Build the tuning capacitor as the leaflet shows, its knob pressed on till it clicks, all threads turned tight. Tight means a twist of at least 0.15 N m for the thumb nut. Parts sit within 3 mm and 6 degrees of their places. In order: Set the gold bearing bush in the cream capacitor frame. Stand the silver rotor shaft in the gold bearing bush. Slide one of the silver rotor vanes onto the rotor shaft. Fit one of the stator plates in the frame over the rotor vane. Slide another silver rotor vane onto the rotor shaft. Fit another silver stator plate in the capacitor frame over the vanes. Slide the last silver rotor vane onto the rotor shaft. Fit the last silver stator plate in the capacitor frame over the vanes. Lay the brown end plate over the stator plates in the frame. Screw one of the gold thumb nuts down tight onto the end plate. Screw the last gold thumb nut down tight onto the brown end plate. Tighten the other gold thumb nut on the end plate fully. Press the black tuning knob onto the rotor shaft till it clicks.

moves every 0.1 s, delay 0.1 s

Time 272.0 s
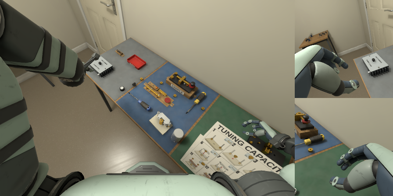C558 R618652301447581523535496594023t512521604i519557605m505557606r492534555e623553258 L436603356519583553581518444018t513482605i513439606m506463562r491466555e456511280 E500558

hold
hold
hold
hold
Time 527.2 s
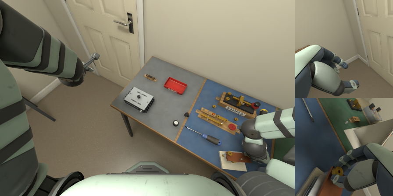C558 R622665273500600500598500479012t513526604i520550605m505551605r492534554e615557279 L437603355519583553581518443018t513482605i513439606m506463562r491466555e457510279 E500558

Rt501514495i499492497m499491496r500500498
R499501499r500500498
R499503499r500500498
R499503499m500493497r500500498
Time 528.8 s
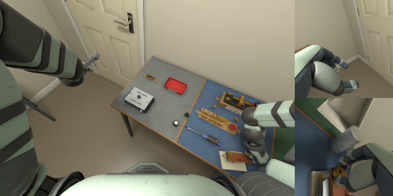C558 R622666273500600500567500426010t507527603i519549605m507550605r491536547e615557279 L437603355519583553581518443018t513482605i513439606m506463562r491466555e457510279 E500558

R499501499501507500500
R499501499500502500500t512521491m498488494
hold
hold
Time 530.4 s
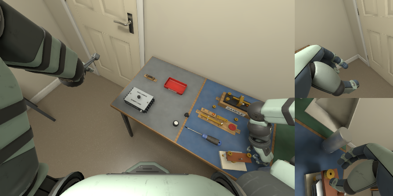C558 R622659273500600500559500420029t512519604i520560605m506560605r491534554e617554274 L437603355519583553581518443018t513482605i513439606m506463562r491466555e457510279 E500558

R500502499500489500500t501501500i500499500
R500504500500484500500r500500501
R500504501500482500500
R499504500500482500500i500501500
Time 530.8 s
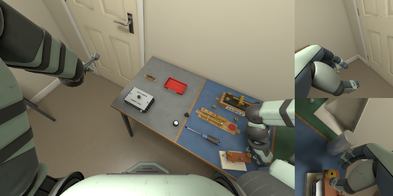C558 R622661273500600500574500433027t513519604i520559605m506559605r492534556e616554276 L437603355519583553581518443018t513482605i513439606m506463562r491466555e457510279 E500558

R499504500500482500500
R500505499500482500500
R500504499500481499500
R499504499501481499500
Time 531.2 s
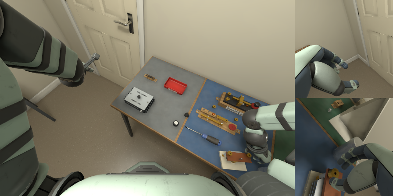C558 R622663273500600500589500454027t513519604i520560605m506559605r492534556e615555278 L437603355519583553581518443018t513482605i513439606m506463562r491466555e457510279 E500558

R499504500501481500500
R499504499500486500500
R499502499500493500500
hold
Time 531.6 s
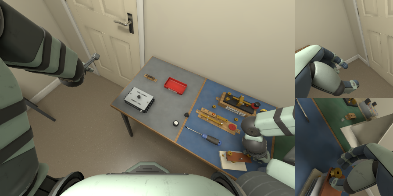C558 R622665273500600500596500473027t513519604i520560605m506559605r492534556e615556279 L437603355519583553581518443018t513482605i513439606m506463562r491466555e457510279 E500558

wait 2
R499500499t500502500i500497500m500498500
R499502498t501508498i500496499m500497499r500500499
Rt500500501i500499500m500500501r500499500e501505499
R499500499t500502500i500499500m500499500r499500500
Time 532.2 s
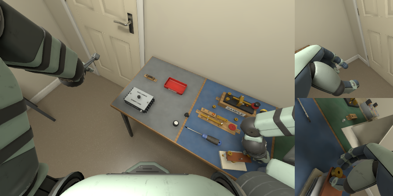C558 R622665273500600500596500473021t513523603i520557605m506557604r492534555e615557279 L437603355519583553581518443018t513482605i513439606m506463562r491466555e457510279 E500558

Rt501514496i499493498m499493498r500500499
Rt503529488i498485495m499485494r500500497
Rt500497501i500501501m500500501r500500501
Rt499500500i500502501m500499500r500500501
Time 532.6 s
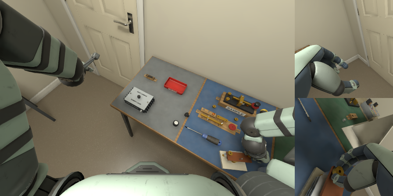C558 R622665273500600500596500473012t513528603i519552604m505554604r492534554e615557278 L437603355519583553581518443018t513482605i513439606m506463562r491466555e457510278 E500558

Rt501515495i499495499m500493498r500501500
Rt503529486i498486495m500486494r500500497
R499500499t502523490i499490496m500489495
R499502499t502522491i499490497m499488495r500500498
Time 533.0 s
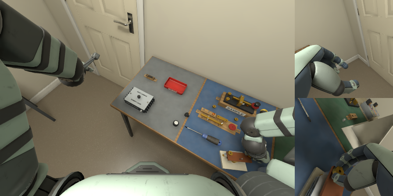C558 R622665274500600500596500473011t513529603i519552604m506553604r491534553e615557278 L437603355519583553581518443018t513482605i513439606m506463562r491466555e457510279 E500558

R499504499r500500498
R499504499t502524490i499490497m499487495r500500498
R499503499500501500500t503527487i498488496m500486494r500500498
R500503499500508500500t503530484i498486494m500485492r500500498
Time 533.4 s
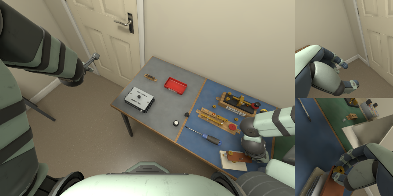C558 R623666274501600500596500473010t514529603i520552604m504553604r491534551e615558279 L438603355519583553581517443018t513482605i513439606m506463562r491466555e458510279 E500558

R500503499500515501500i498485494m500484492r500501498
R500503499500519501500r500501498
R500503498500520500500
R500502498501520500500
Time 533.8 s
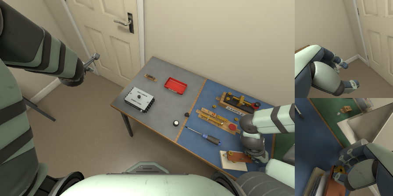C558 R622666274500600500589500454009t512530603i521551604m504552604r491535548e615558280 L438603355519583553581517443018t513482605i513439606m506463562r491466555e458510279 E500558

R500502498500520501500t506529484r500501499
R500503498500520501500
R500502498500520500500
R500502497500519500500
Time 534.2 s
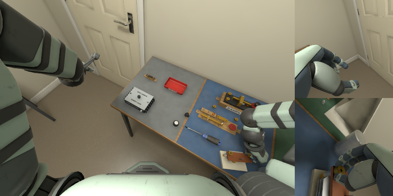C558 R622666274500600500573500432008t508531602i521550604m504553604r491536547e615558279 L437603355519583553581518443018t513482605i513439606m506463562r491466555e458510278 E500558

R499502497500516501500t511529484i496488495m501483491
R499502497500510501500
hold
Rt514529484m496481491
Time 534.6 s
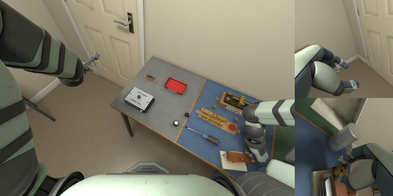C558 R623666274500600500560500420009t506530602i521549604m509554604r491536547e616558278 L437603355519583553581518443018t513482605i513439606m506463562r491466555e457510278 E500558

hold
Rt512524489i497491497m495484493
R498500498t504509497i499497499m498495498
R498497497t500499500i500501500m501500500
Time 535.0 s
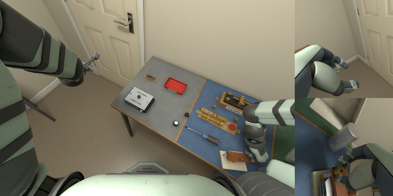C558 R623666274500600500560500420009t506530602i521549604m508555605r491536547e616558278 L437603355519583553581518443018t513482605i513439606m506463562r491466555e457510278 E500558

R498493497m501500500
R498488497t500499500i500501500m501500500
R498483498t501500500
R498482499t501497500i500502500m501503499
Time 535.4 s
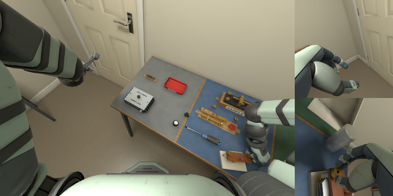C558 R622662273500600500559500420013t506528602i521551604m509556605r491536547e616555276 L437603355519583553581518443018t513482605i513439606m506463562r491466555e457510278 E500558

R499488499t503491501i499508501m499507500r500499504
Rt504491502m498506501r500498505
R500499499t504494502m497502501r500498506
Rt503497501i499503500m497499500r500499504
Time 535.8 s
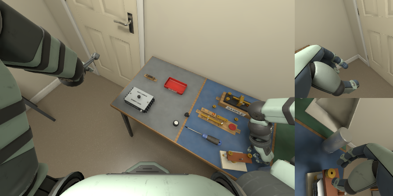C558 R622659273500600500559500420027t509521604i521558605m508562605r491534551e617553274 L437603355519583553581518443018t513482605i513439606m506463562r491466555e457510279 E500558

Rt502499500r500500503
Rt502499500m499499500
hold
R499499500r500500501
R499499500
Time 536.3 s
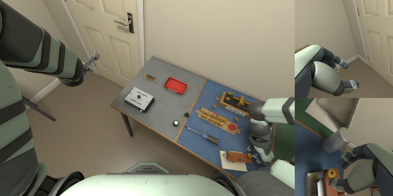C558 R622659273500600500559500420029t513518604i520560605m506560605r491534555e617553275 L437603355519583553581518443018t513482605i513439606m506463562r491466555e457510279 E500558

hold
hold
R490496499500494500500t500502500i500501500
R480494500500488500500t501508499i500498500m499497499r500500499
R473494502500485499500t500501500i500500501m500499500r501500500
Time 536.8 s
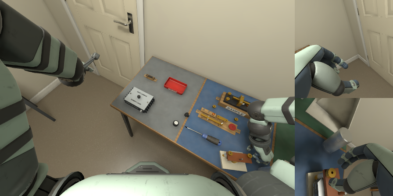C558 R620658274500600500564500423028t513519605i520560605m506560605r491534555e615552277 L437603355519583553581518443018t513482605i513439606m506463562r491466555e457510279 E500558

R470497503500485499500i500499500r500500501
R470499503500485500500r500500501
R470501502500485500500
R473504501501485500500
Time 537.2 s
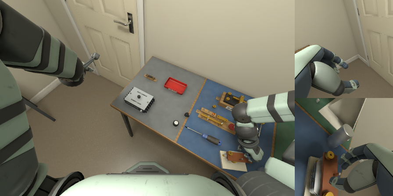C558 R608657275501600500579499438026t513520604i520559605m506559605r492534556e607552287 L437603355519583553581518443018t513482605i513439606m506463562r491466555e458510278 E500558

R477509501501485500500
R486515500500486501500
R494517499500488501500
R499512499500493500500
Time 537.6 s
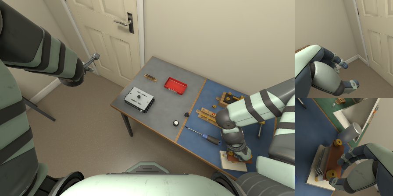C558 R601662275500600500590500456027t513520605i520559605m506559605r492534556e599559295 L437603355519583553581518443018t513482605i513439606m506463562r491466555e458510278 E500558

hold
R500500499
hold
hold
